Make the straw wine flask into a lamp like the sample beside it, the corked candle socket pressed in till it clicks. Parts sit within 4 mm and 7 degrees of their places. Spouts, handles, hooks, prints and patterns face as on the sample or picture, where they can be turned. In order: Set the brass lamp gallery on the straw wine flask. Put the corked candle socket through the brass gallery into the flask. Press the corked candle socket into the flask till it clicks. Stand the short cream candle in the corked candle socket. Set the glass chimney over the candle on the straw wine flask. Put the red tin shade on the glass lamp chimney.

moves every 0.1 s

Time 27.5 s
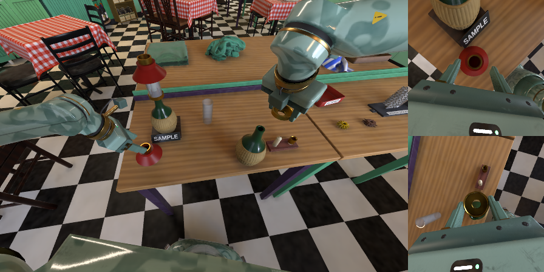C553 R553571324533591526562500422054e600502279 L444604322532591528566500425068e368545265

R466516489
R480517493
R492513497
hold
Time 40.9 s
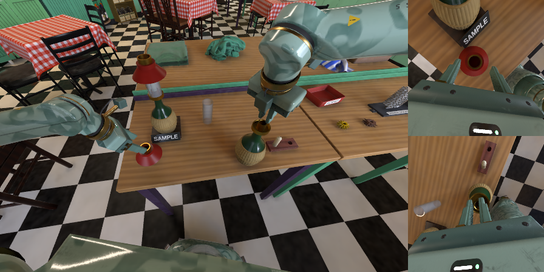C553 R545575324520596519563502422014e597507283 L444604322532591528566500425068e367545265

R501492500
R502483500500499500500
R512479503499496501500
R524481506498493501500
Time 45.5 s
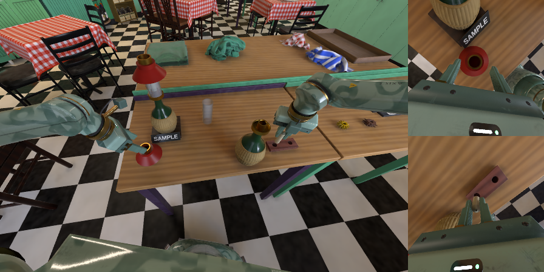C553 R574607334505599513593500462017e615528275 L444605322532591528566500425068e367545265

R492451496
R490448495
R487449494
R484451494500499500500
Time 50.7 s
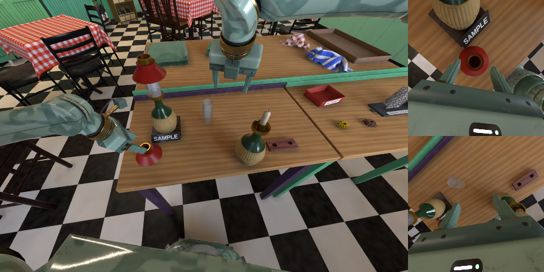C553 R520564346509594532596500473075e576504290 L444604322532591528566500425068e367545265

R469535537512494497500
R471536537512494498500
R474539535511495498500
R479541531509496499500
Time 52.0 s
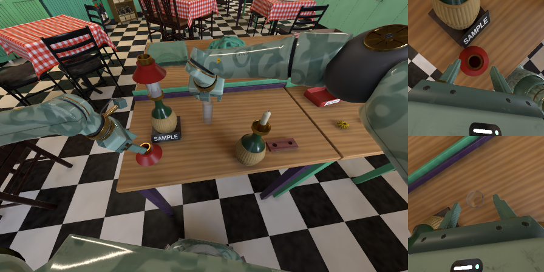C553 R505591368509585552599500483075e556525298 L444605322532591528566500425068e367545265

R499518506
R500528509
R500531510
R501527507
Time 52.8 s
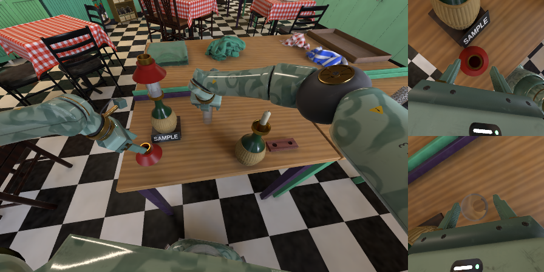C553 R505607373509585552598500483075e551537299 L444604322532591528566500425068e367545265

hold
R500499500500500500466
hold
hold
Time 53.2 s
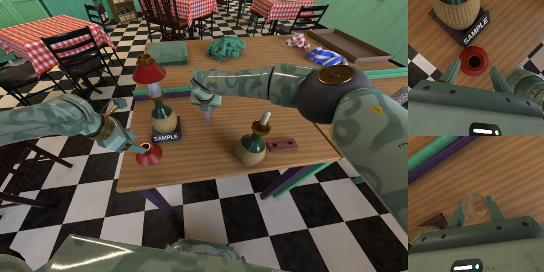C553 R505607373509585552599500483047e551537299 L444605322532591528566500425068e367545265

hold
R501494498
R502484497
R506471494
R511459488
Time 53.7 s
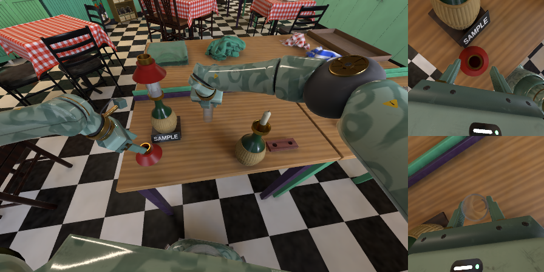C553 R506603372509585552599500483047e554532299 L444605322532591528566500425068e367545265

R515452482500499500500
R518449478
R519449477500499500500
R520449476
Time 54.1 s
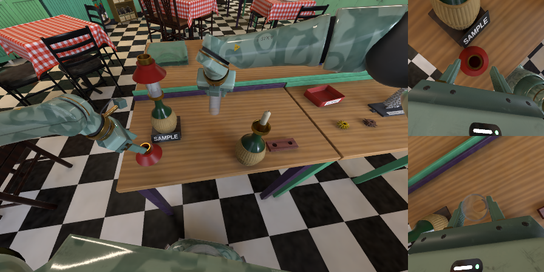C553 R512584365508585552599500484047e566516296 L444605322532591528566500425068e367545265

R521450475
R522451474499499499500
R523452473
R523453473500499500500
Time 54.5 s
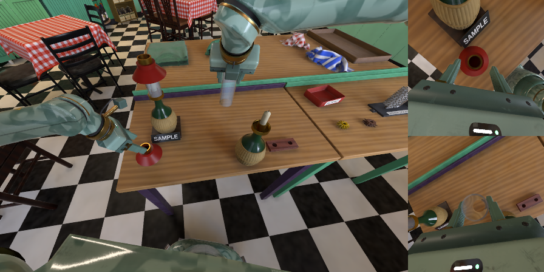C553 R521561353508585552599500486047e578501288 L444605322532591528566500425068e367545265

R524454471500499500500
R526455470500498500500
R527459467
R529463464499499500500
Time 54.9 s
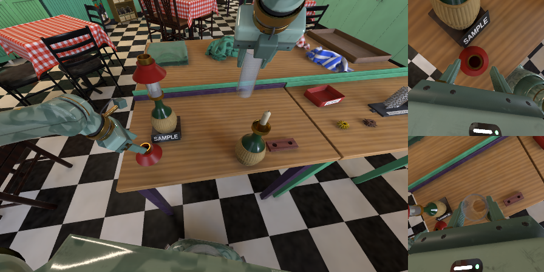C553 R532543341506585553599500488047e591491276 L444605322532591528566500425068e367545265

R529475462
R529492462
R524507468500500499500
R515515480
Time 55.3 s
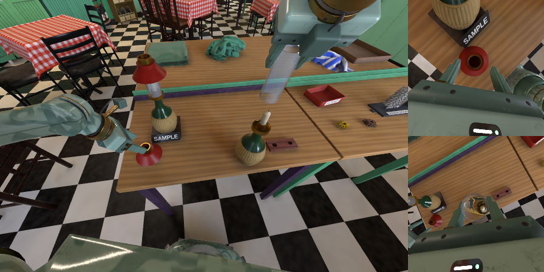C553 R543538327506585553599500489047e604489264 L444604322532591528566500425068e367545265

R507513491499500500500
R502507497 L500500500
hold
hold
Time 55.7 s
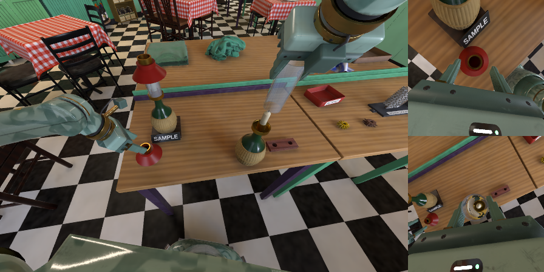C553 R545542324506585552599500489047e606491263 L444605322532591528566500425068e367545265

hold
R499507500
R498516500
R498524499
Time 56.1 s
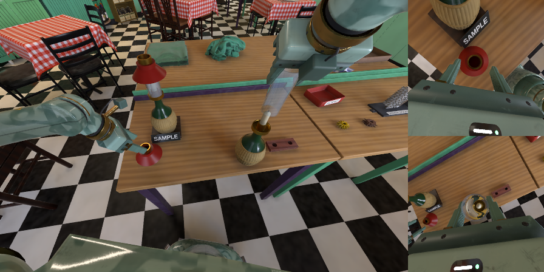C553 R544546325506585552599500489047e606492265 L444605322532591528566500425068e367545265

R498528499
R499529499
R499527499
R500522499
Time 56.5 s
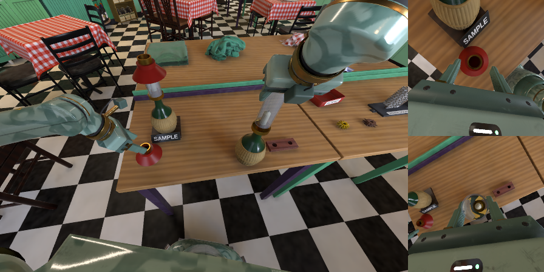C553 R544557325506585552599500489047e606496269 L444605322532591528566500425068e367545265

R500515499
R500510499
R500508499
R500505499
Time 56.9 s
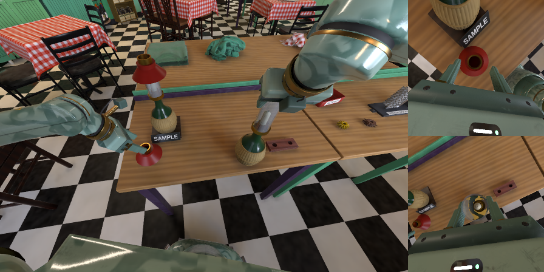C553 R544563324506585552599500489047e606498271 L444605322532591528566500425068e367545265

hold
hold
R500499500500500500516
hold
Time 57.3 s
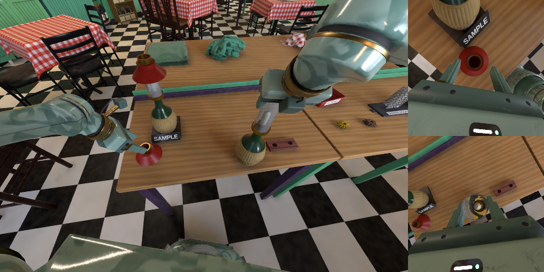C553 R544563325506585552599500489062e606499271 L444605322532591528566500425068e367545265

hold
R500500499
R500498499 L500500500
R500491497 L501505501
R500481494 L502512503
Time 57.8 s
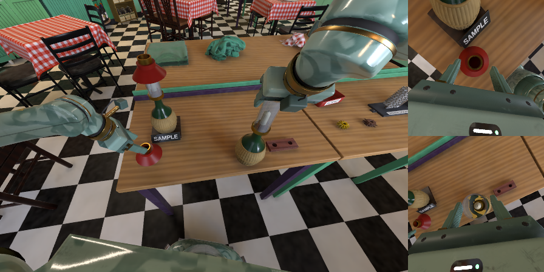C553 R544561324506585552599500489063e606498270 L444606322532591528566500425068e368545265

R499471491 L503517503
R500463489 L503519503
R506462489 L503517502
R515466490 L503512501
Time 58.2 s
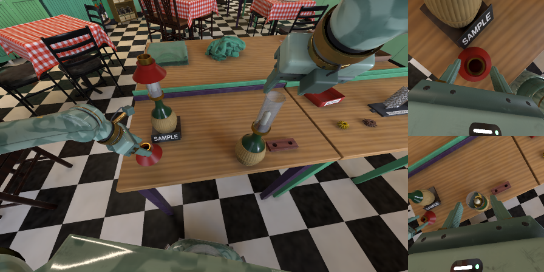C553 R544548320506585552599500489063e608492264 L445613324532591528566500425068e369548268

R531475493501501499500 L501506500
R544483495 L500502500
R551493497501502500500
R553500500502502500500
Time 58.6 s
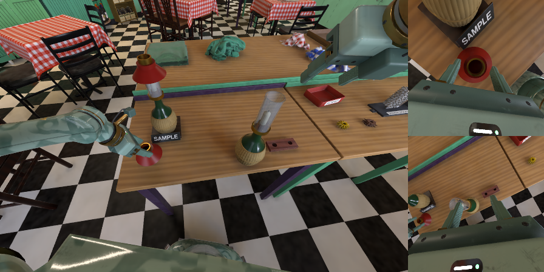C553 R563541318506584554599500487063e619496251 L445615324532591528566500425068e369549268

R553507503502502499500
R552511504501502499500e528536477
R549513503501502500500e523536479
R545513503501502500500
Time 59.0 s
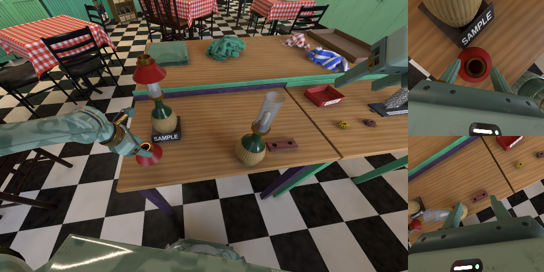C553 R584545319507583555599501485063e630509241 L445615324532591528566500425068e369549268

R534510502501502499500
R522506501
R510503500
hold
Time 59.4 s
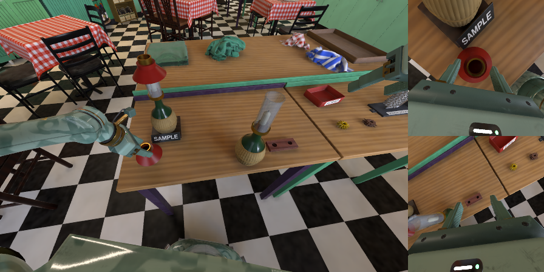C553 R592548320509583555599500484063e634516235 L446615324532591528566500425068e369549268

hold
R500499500
L500499500500500500465
hold
hold
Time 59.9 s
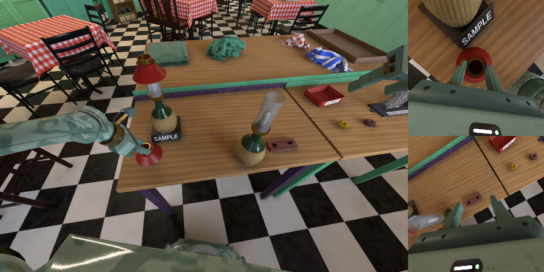C553 R592548320509583555599500484063e634516236 L446615324532591528566500425042e369549269

hold
L500498499
L500490498500500500493
L500480496500500500504
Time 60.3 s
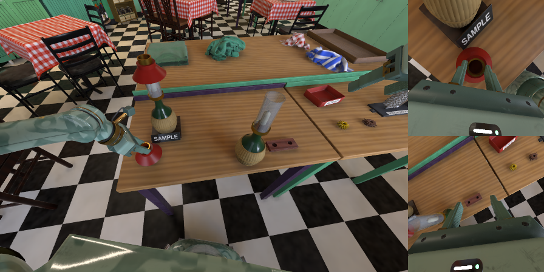C553 R592548320509583555599500484063e634515236 L446612323532591528566500425039e369549268

L504467492
L510457491
L518452496
L526452503500501500500
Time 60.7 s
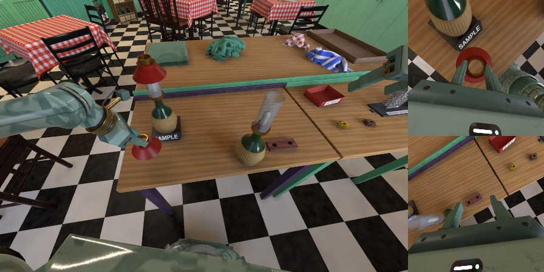C553 R592548320509583555599500484063e634516236 L451595321532591528566500425039e369545269

L532455508
L535457510e523490539
L537459509e527485540
L539460508
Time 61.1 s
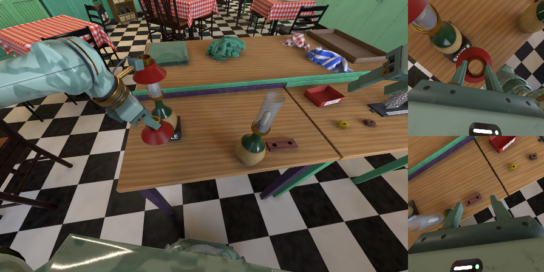C553 R592548320509583555599500484063e634515236 L465577325532591527565500424039e378541285

R500500499 L541462507
L543462506501501499500
L543463504
L543464503
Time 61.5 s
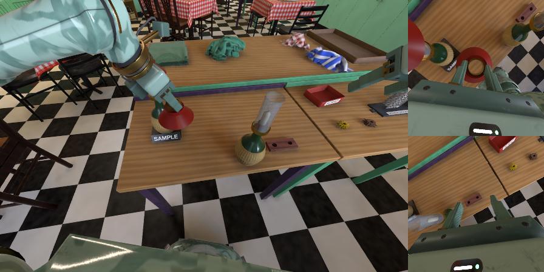C553 R592548320509583555599500484063e634516236 L482562327532591527565500424039e393532299

L544465501
L545467499500501500500
L545467498
L546468498
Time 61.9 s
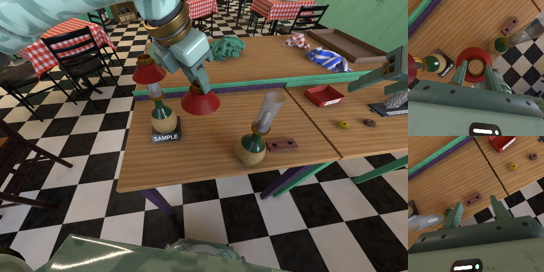C553 R592548320509583555599500484063e633515236 L501548326532591526564500423039e411520307

L546469497
L547470496501501499500
L548471495
L549474495
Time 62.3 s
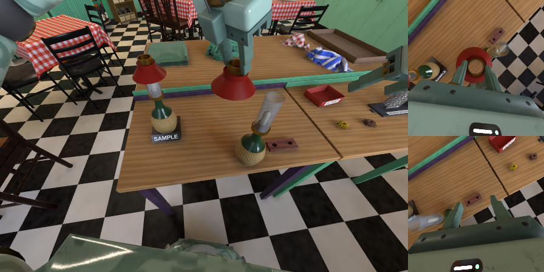C553 R592548320509583555599500484063e634516236 L521536325532591526564500423039e431509309

L550478494
L550484494
L544498494
L534512495e532511500
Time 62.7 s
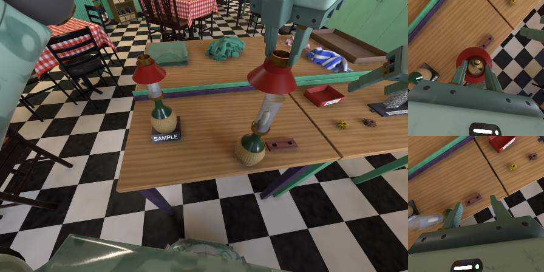C553 R592548320509583555599500484063e633516236 L540533322532591527564500423039e451503306

L519519498e515516504
L506519499e503513505
L500512500
hold
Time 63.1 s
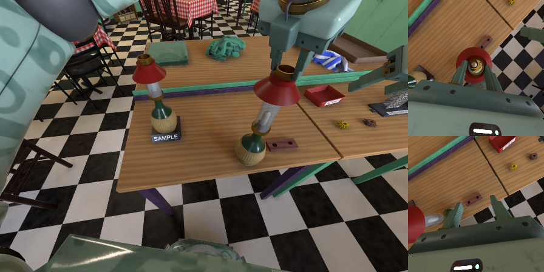C553 R592548320509583555599500484063e634516235 L544539322533591527563500423039e455508307

hold
hold
L500507498
L501515496
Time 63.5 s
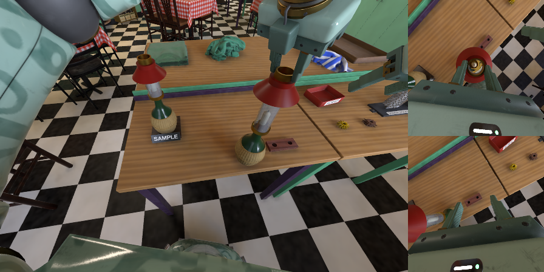C553 R592548320509583555599500484063e634516236 L544541321533591527564500423039e455509307

L501521496
L500521497
L500517498
L500512499
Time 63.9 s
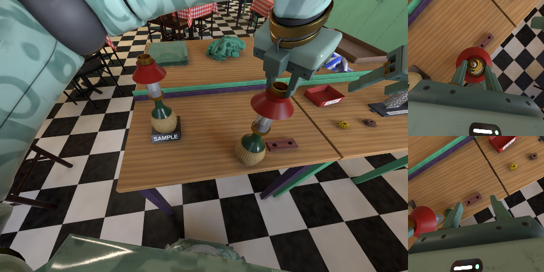C553 R592548320509583555599500484063e634516235 L544549321533591527563500423039e455513309

L500509500
L499508499
L499505499
hold
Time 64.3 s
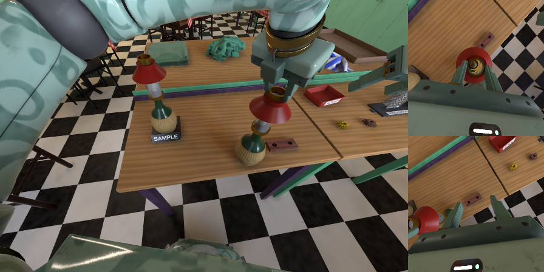C553 R592548320509583555599500484063e633516235 L544551321533591527564500423039e454515310

hold
L500501500500500500540
L500501500500500500540
L500500500500500500527
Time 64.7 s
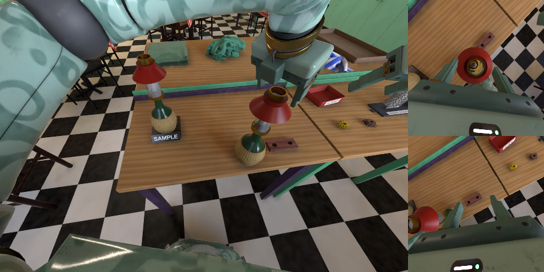C553 R592548320509583555599500484063e633516235 L544552321533591527564500423080e454515310

hold
L499497499
L498489498
L495479497
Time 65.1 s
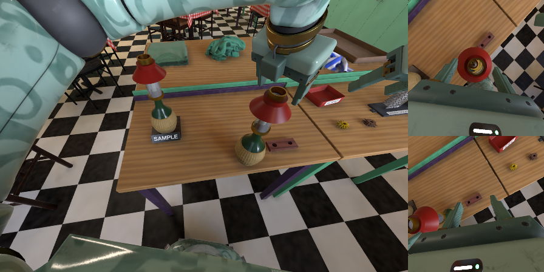C553 R592548320509583555599500484063e633516235 L544549320533591527564500423080e454514310

L487471494
L477470493
L464480492
L456493492
